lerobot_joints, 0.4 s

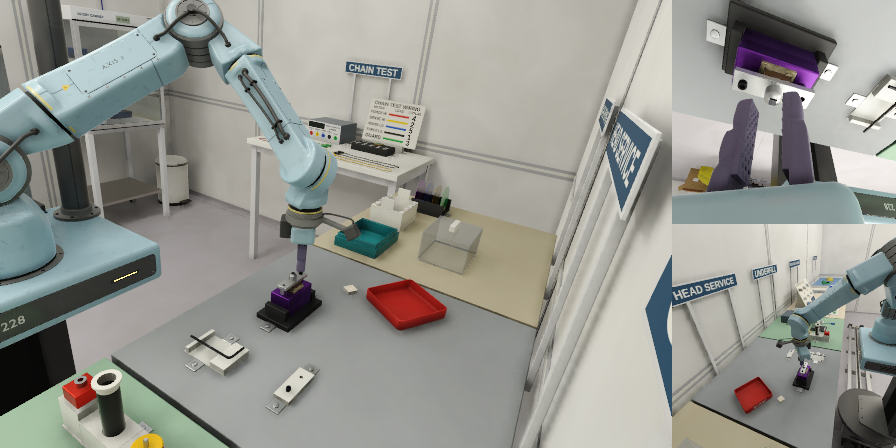R joints -73 54 -50 106 40 57 126, 450 323 121, 0 0 -100, 54 -84 0, 20. Torso joints 576. Camera 824 -240 498, -44 81 -39, 85 51 10
{"j1.pos": -72.9, "j2.pos": 53.6, "j3.pos": -50.5, "j4.pos": 105.6, "j5.pos": 40.1, "j6.pos": 57.5, "j7.pos": 126.0, "grip.pos": 28, "t1.pos": 575.6}

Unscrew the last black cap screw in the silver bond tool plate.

{"j1.pos": -78.5, "j2.pos": 58.0, "j3.pos": -55.8, "j4.pos": 104.7, "j5.pos": 44.2, "j6.pos": 62.4, "j7.pos": 146.9, "grip.pos": 28, "t1.pos": 575.6}
